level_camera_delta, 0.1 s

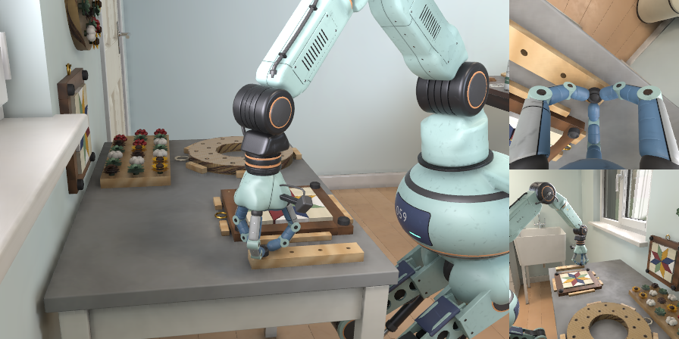R 19 420 809, 1 100 0, -97 1 -26, 18, tips 0 -17 132, 15 9 132, -15 8 132. Base. Camera 443, 0 32 95, 100 -1 0

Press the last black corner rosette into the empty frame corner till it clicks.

R499489501500500500485t500502499i496498498m504498499 B500500500
